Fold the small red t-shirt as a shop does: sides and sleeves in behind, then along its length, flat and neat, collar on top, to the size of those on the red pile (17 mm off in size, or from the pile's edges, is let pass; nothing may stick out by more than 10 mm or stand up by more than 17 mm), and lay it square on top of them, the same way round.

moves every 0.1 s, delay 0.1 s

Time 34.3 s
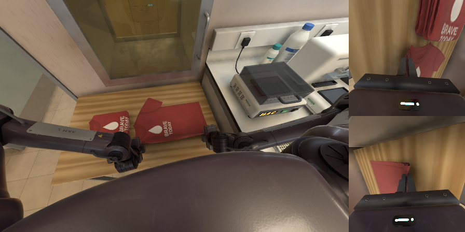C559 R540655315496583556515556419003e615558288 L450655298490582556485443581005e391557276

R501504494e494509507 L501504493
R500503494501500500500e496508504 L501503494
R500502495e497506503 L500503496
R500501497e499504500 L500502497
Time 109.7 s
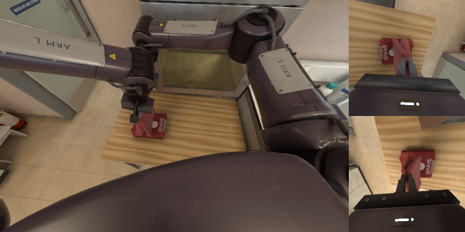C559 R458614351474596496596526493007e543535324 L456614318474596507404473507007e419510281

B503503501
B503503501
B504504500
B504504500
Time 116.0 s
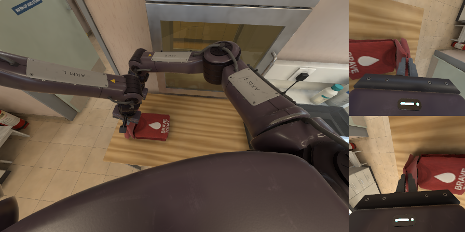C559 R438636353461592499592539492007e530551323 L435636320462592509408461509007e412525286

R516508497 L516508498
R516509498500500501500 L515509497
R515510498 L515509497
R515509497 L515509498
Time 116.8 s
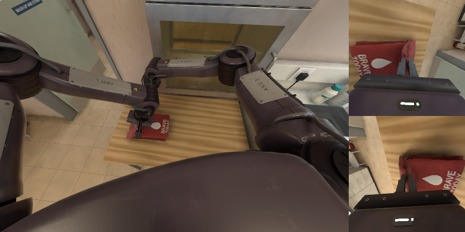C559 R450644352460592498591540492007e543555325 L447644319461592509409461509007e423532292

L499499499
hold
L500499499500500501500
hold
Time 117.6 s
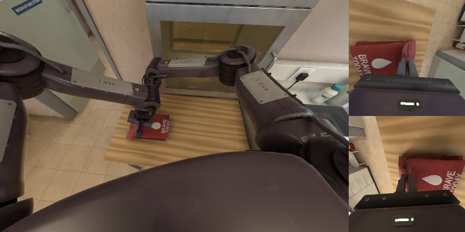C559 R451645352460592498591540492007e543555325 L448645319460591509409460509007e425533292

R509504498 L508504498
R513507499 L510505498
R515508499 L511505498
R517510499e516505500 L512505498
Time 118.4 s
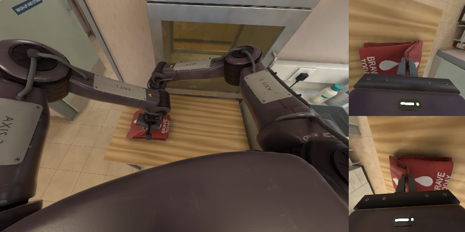C559 R459650351463593499593537495007e548555326 L456650319460591509409459509007e432538295

R511507501 L509507499
R510507500 L509506499
R511507500 L509506498
R512507500497501503500 L510507498
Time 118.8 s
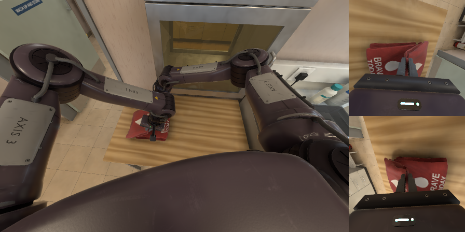C559 R463653351460592501592540493007e553557325 L460653318460591509409459508007e436540296

R513508500 L511507499500500501500
R513508500 L511506499
R512508500 L511506498
R512508499 L510507498
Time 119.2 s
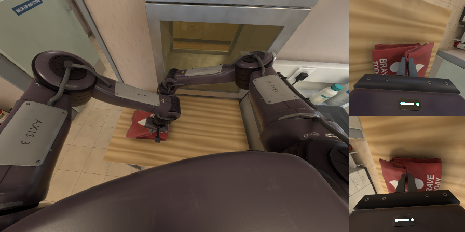C559 R467656351459591501591541493007e557559325 L464656318459591509410458509007e441543296

R511507497 L510507499e505512501
R510505497 L510506498e505514501
R509505497499500501500 L509506497e506514500
R509506496 L509506497
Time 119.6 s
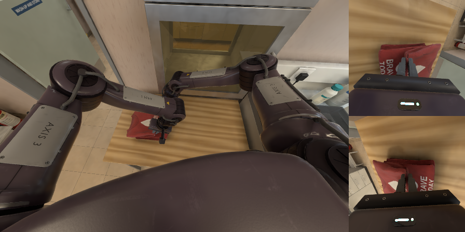C559 R472659350458591499590542491007e562561324 L469660317459591509410458508007e444549296

R510508497 L509507497
R511509499 L510507499
R511509499 L510507499500500501500e507514498
R510508498 L510507498e506516498
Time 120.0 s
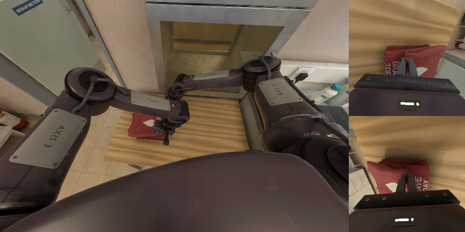C559 R476662350459591501591541492007e564561324 L473663317459591509410458508007e447552296

R511509498 L509507498e506512498
R511509499 L508506499e506508498
R508506500497500503500 L508505500
R507505500 L506505498
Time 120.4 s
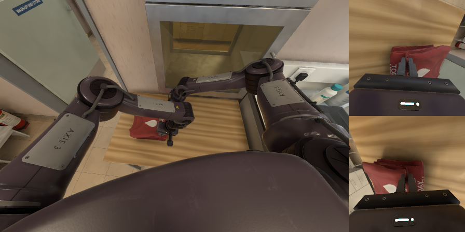C559 R480666349459591501591541492007e567563323 L477666317458590509410457508007e450558296

R506504500 L504503499
hold
hold
hold
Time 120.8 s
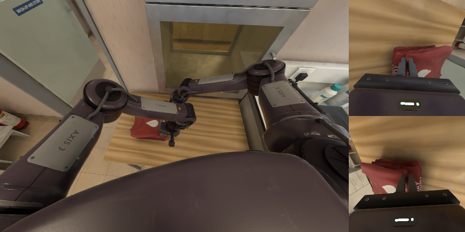C559 R481667349458591501590542492007e569563322 L478667317458590509410457508007e453559295

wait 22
R501500501499501501500
R501500500501502501500
R501500499502503500500
R501499498504503500500
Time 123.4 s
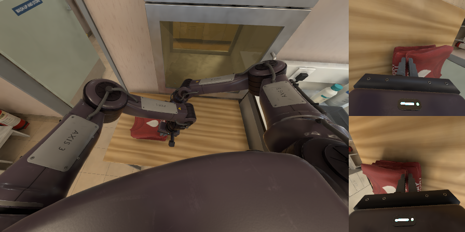C559 R481667349457590503590543491007e569564322 L478667316458590509410457509007e452559295

R501499498504502500500 L501500498
R502501498504502499500 L502500498
R503502499 L503501499
R504502499501500499500 L504502499500500499500
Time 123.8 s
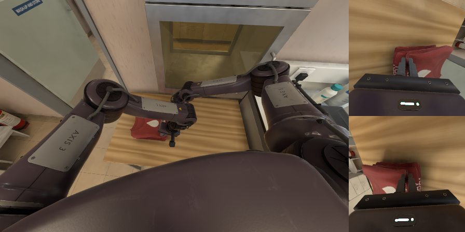C559 R482667349458590510590543491007e571564321 L479667316458590509410457508007e453559295

R505503498500500498500 L504503498500500498500
R505503498 L505503498e496507499
R504503498 L504502498e497510499
R504503499 L503502498e499507499
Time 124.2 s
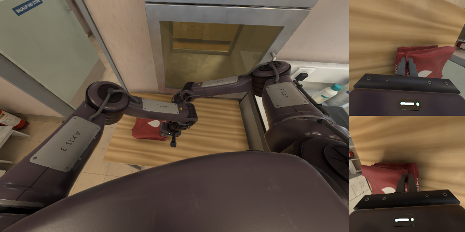C559 R484667349459590511590542491007e572564321 L481668316459591509410458509008e453561295

R504502499 Le499505499
R503502498
hold
hold
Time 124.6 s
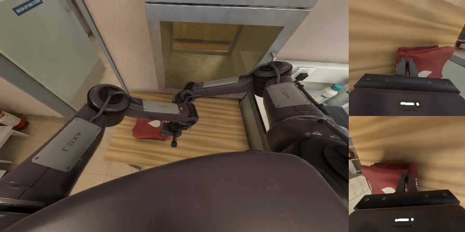C559 R484667349458590511590542491007e573564321 L481668316459591509410458508008e453563294

hold
L501501499
hold
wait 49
R500499498 L499498499
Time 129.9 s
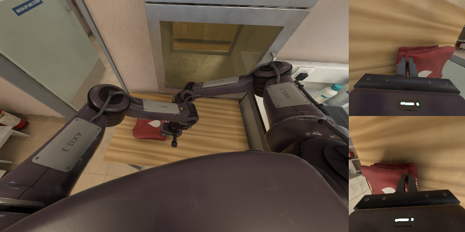C559 R484667349459590511590542491007e573564321 L482668316459591509410458508008e453563294

R500497499500500498508 L498496499500500499508
R499497499
L499499499
L500499499
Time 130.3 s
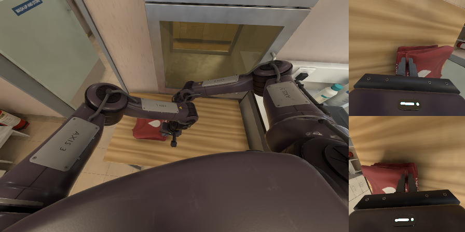C559 R484667349460591510591541491013e573563321 L481667316459591509409459509016e452562294

hold
hold
hold
hold
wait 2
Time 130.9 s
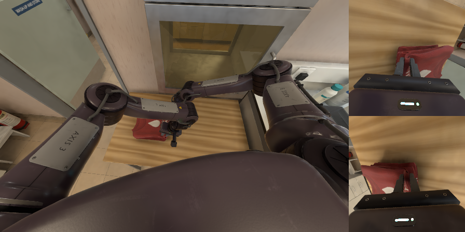C559 R484667349460591511591541491015e572563321 L481667316459591509409459508016e452562294

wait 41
R500499499 L499499499
R500498499500500500509 L499498499500500500509
R499497499 L499498499500500499500
R499497499500500499518 L499497499500500499517
R500497498500500498500 L500497498500500498500
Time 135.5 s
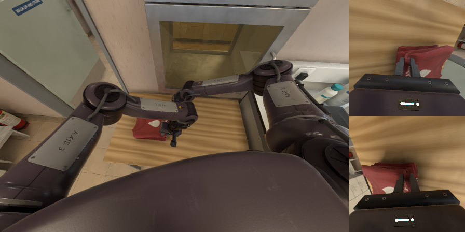C559 R484666349460591510591541491015e572563321 L481666316460591509409459509018e451562294

R502497498500500498525 L501497498500500498516
R504497498500500497500 L503497499500500497500
R505496499500500496509 L505496498500500496508
R505495499500500496500 L505495498500500496500
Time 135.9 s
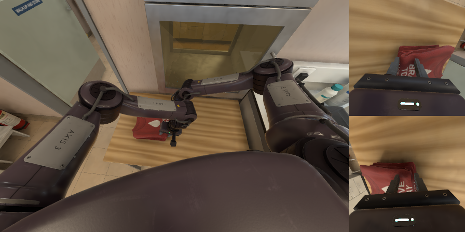C559 R485665349464593510592537491047e572562321 L482665316463593509408463509048e449561295

R505493499500500496500 L505493499500500496500
R506490498500500495500 L505490498499500495500
R505487498499500494500 L505487498499500494500
R502482498499500494500e489485505 L502483499500500494500
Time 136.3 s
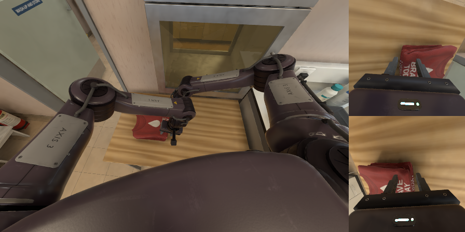C559 R488661348471595510595530490050e571558322 L485661316471595508405470509049e444558296

R498480499500500494500e488484505 L499481499500500495500
R498487499e491493503 L498487498500500497500
hold
hold
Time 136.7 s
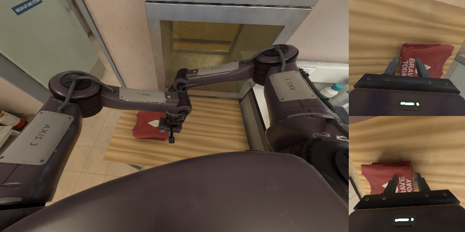C559 R489655348476597510596524490050e569553323 L485655316476597508404475509049e440554296

hold
hold
hold
R498499498 L497499499
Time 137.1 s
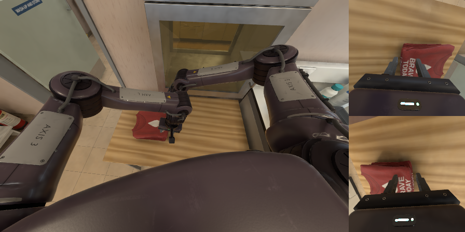C559 R488655348476597509596525490050e568554323 L485655316476597508404475509049e439554296

R497499498 L497500499
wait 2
R500499499
hold
R498498499 L497498499
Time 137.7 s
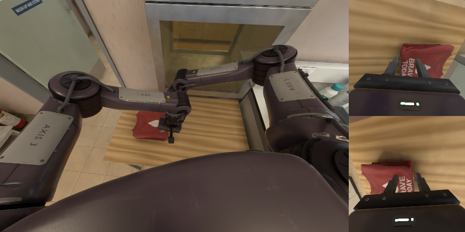C559 R488655348476597509596525490050e568554323 L485656316476597508404475509049e439555296

R495497499500500499500 L494497499499500499500
R490495500500500498500 L490495499499500498500e489491500
R486493501500500497500 L486493499499500497500e486484500
R482491501500500497500 L482491499499500497500e481482499
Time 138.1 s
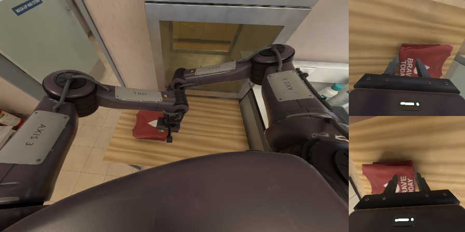C559 R486655348478597509597523490050e565553324 L482655316477597507403476509049e436553296

R480490500500500496500 L479490499499499496500
R478489500500500496500 L478489499499499496500
R477489501500500496500 L477490499499500496500
R478489501500500496500 L478489499499500496500
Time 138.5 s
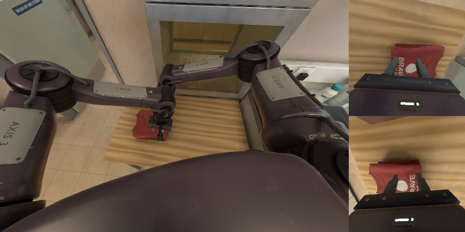C559 R477651349483598509598518490050e555552325 L474651316482598505402482509049e425547294

R479489501500500496500 L478489499499500496500
R479489501500500496500 L478490499499500496500
R478489501500500496500 L478490499498500496500
R478489501500500496500 L478489499498500496500e475492487
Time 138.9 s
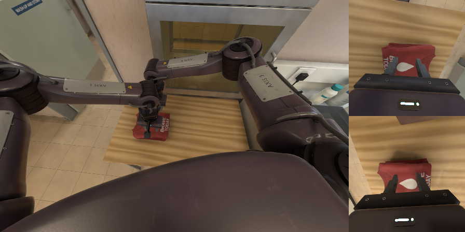C559 R467646350489599508599511490050e539549325 L463646316489599504401489509049e409543288

R479489501500500496500 L478489499499500497500e476489486
R479489501501499496500 L479489499499500497500
R479489501500499496500 L479489499498500496500
R481490501500500497500 L480490499499500496500
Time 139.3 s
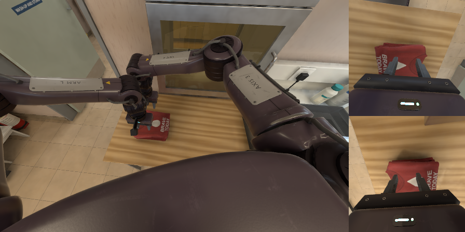C559 R459642351495599509599506491050e528548322 L455642316494600502401494510049e402539283

R483491501500500497500 L482492499499500497500
R487493501500500497500 L486493500499499498500
R491494500 L491494500499499498500
R496496499501500499500 L495496499
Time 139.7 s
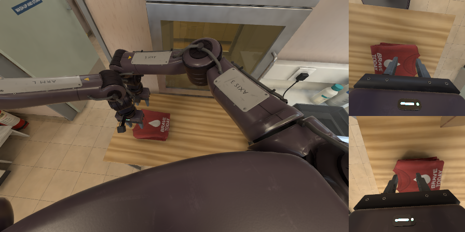C559 R451638352500600508600501491050e515547316 L447638316500600500400500509049e394538277

hold
hold
hold
hold
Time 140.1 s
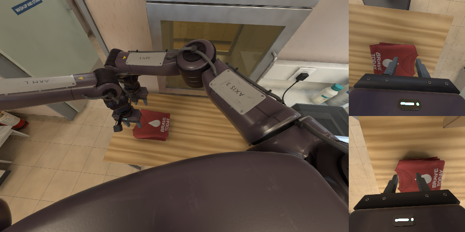C559 R449637352501600509600500491050e513547315 L445637316501600500400501509049e392537276

hold
hold
R503499499 L503499499
R504499499
R504499499 L503499500
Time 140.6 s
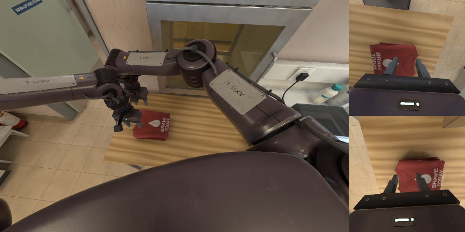C559 R449637352501600509600500491050e513547315 L446637316501600499400501509049e392537276

hold
hold
hold
R502502500 L500502498
R502505502500500501497 L500505496500500500497
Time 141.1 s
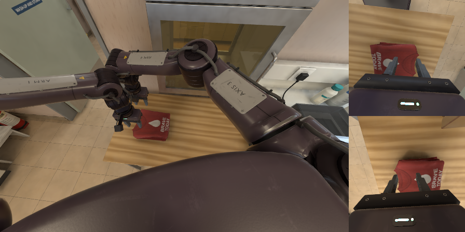C559 R450637353501600509600500491050e513547315 L446638316501600499400501509049e392538276

R502509504501500502500 L500509494
R502512506 L500512494
R501514506501501502500 L500514493501501501495
R500513507502500502493 L499514492501501501496e500505501
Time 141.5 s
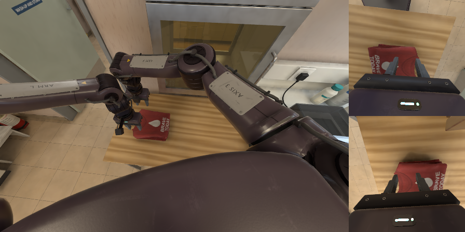C559 R449643355499599510600502491047e513551315 L445643314500600500400500509044e391541276

R502514507502500502500 L499514492500500500500e500505501
R502514507502500503500 L499514493
R502514508 L499515493
R502514508502500502496 L500515492500500500496
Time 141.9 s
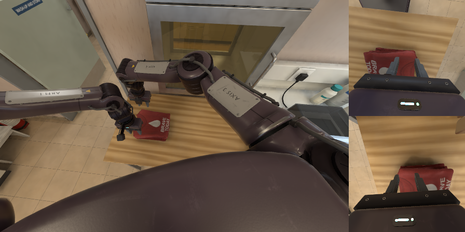C559 R450649359496599512599505491042e513554315 L445649311500600500400500509042e391543276

R501514507502500502500 L499515492
R501514507502501502500 L499514492
R501513506502501502500 L499514493501500501500
R502512506502500502497 L500513492501500501497
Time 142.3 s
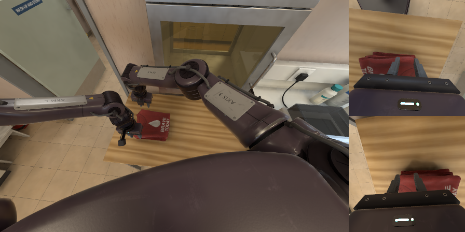C559 R449656363493599515599508490038e512559314 L444656308500600500400500509038e390547275

R502510504501500502500 L501510494
R502507502 L500507496
R502509500501500501500 L500510498
R502513498 L501514499e504506504
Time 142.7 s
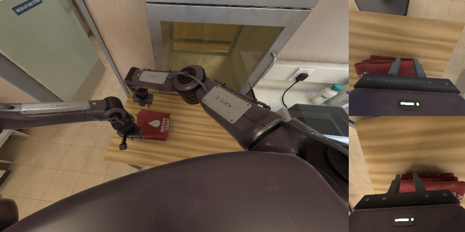C559 R449660365491598516599510490035e511562313 L443661306500600500400500509035e390550275

R502514497 L502514501
R501511496 L501511503
R502506495 L501507503
R502503494 L501503502
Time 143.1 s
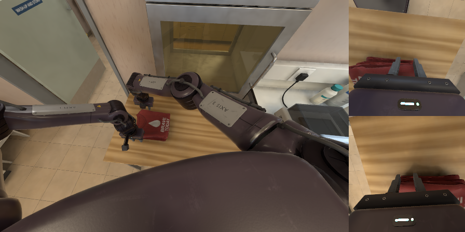C559 R449666364491598517599511490035e510567310 L444667307500600500400500509035e392553277

R502501495 L501501502
R502500495 L502501503
R503500495 L502501503
R502501495 L501501502
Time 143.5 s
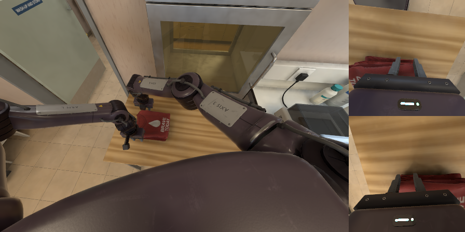C559 R449667363491598517599511490035e510567311 L444668309500600500400500509035e393554278

R502501496 L501501502
R502500495 L501501503
R502500495 L502501503
R502501495 L502501502
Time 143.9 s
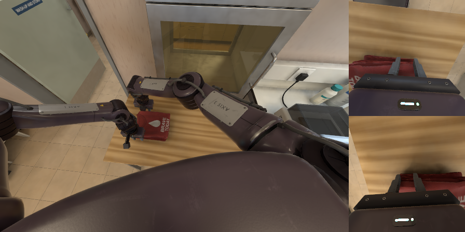C559 R449668361491598517599511490035e511567311 L444669310500600500400500509035e394554278

R502501495 L502501503
R502501495 L501501503
R501502494 L501501504
R501503493 L502502505
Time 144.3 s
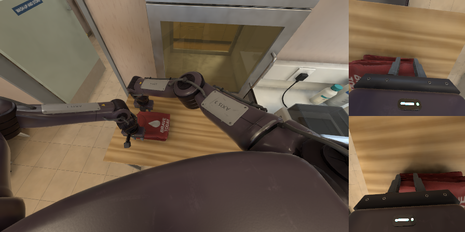C559 R449668361491598518599511490035e511567312 L444669311499600500400499509035e394555279

R501503493 L502502505
R501503494 L501501504
R501503494
L502500500
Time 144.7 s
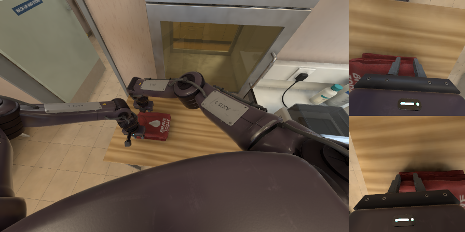C559 R448669360491598517599510490035e511567312 L444670313499600500400499509035e395556279

hold
hold
hold
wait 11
R502501498498500501500 L501499498500501499500
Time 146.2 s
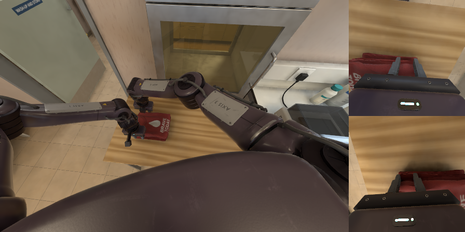C559 R449669359491598517599510490035e512567312 L444670313500600500400500509035e395556279

R502500500 L501499497
R503500503 L501499494
R503499506 L500498492
R503498509 L500497491
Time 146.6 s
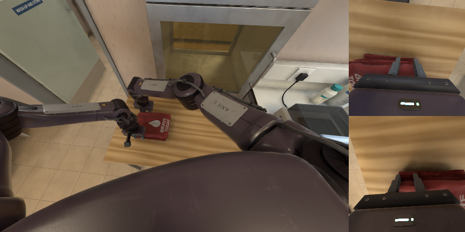C559 R449669360491598515599511490035e511568311 L444670312501600500401501510035e394556279

R503497509 L500496490
R503493507 L500493490e492502493
R503488504 L500488492e493503493
R503482502 L500483494
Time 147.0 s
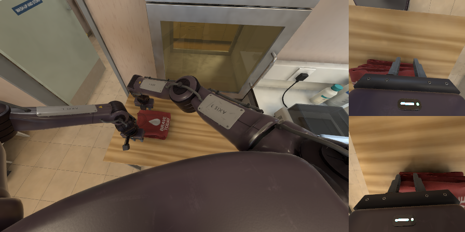C559 R449667364491598515599511490035e509567310 L444667307501600500401501510035e391555275

R503479499 L501479498
R503481495 L502481502
R503483493 L502484505
R502481490 L501482508
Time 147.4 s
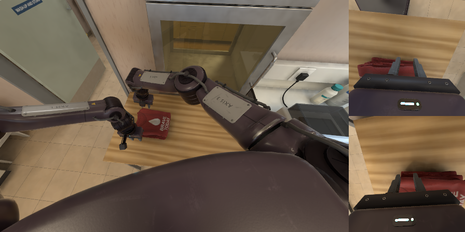C559 R449660364491598516599511490035e513562314 L444660307501600501401501510035e389552274

R500478488 L502478511
R501476487 L502476512
R501475487e505482505 L502476512e506486504
R501476488 L502476512e506484505
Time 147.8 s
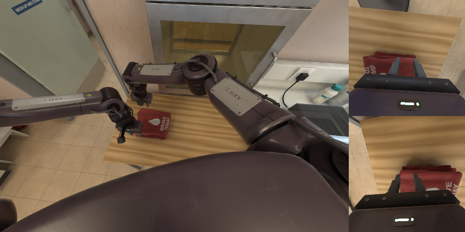C559 R449650359491598516599511490035e519553318 L444650312501600500401501510035e390546275

R500477488 L503477511e507483505
R501481490 L502481509e506487504
R501485493 L502485507
R501491496
